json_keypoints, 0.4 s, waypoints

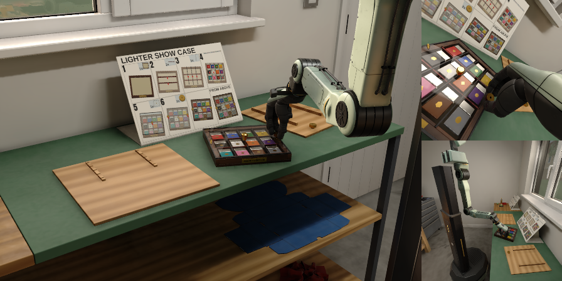R 231 -455 52, -1 0 -100, 39 -92 0, 21, tips 20 36 148, 31 76 149, 8 77 149, -13 52 67. Base. Camera 339 965 629, 7 -91 -40, -100 -8 1
{"arm": {"points": [232.4, -454.4, 171.6, 222.8, -435.8, 51.7, 238.9, -473.8, 51.6], "thumb": [20.0, 36.2, 148.1], "index": [31.0, 75.8, 149.4], "middle": [8.0, 77.4, 149.4], "ring": [-13.4, 51.7, 67.4]}, "base": [0.0, 0.0, 0.000]}

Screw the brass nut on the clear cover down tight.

{"arm": {"points": [231.1, -455.5, 171.4, 215.2, -442.3, 51.6, 245.2, -468.4, 51.3], "thumb": [19.1, 38.0, 147.0], "index": [31.0, 76.6, 149.3], "middle": [7.9, 76.8, 149.3], "ring": [-13.4, 51.7, 67.3]}, "base": [0.1, 0.1, 0.000]}
